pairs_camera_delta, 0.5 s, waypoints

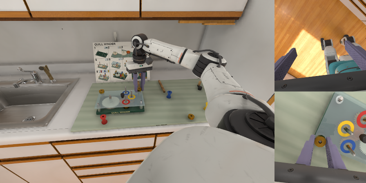R 11 -15 658, 0 82 57, -93 21 -30, 29. L -314 212 47, 0 82 57, 62 -45 64, 128. Base. Head -51 35. Camera 445, 0 -82 -57

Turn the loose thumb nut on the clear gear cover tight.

R: position x=+0 y=-1 z=+0 rotation rx=+0.0 ry=+48.2 rz=+33.6 grip=-29 | L: position x=+0 y=-1 z=+0 | base forward=-1 left=+0 turn_left=+0.0
